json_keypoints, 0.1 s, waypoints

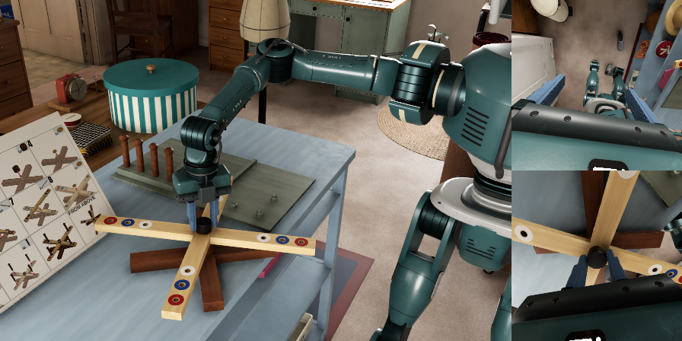R 470 -487 952, 0 0 -100, -83 55 0, 34. L 314 158 1265, 0 0 -100, 0 -100 0, 110. Base. Camera 1158 112 1604, -72 -49 -50, -57 82 2
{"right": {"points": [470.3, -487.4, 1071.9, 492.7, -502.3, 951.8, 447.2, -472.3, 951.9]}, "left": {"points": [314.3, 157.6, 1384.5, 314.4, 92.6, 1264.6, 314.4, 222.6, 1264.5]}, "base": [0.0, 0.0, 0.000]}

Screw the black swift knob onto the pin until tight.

{"right": {"points": [470.1, -487.5, 1065.9, 474.9, -496.0, 945.9, 464.8, -478.7, 945.9]}, "left": {"points": [315.5, 156.9, 1384.3, 315.5, 91.9, 1264.3, 315.5, 221.9, 1264.3]}, "base": [0.1, -0.4, 0.000]}
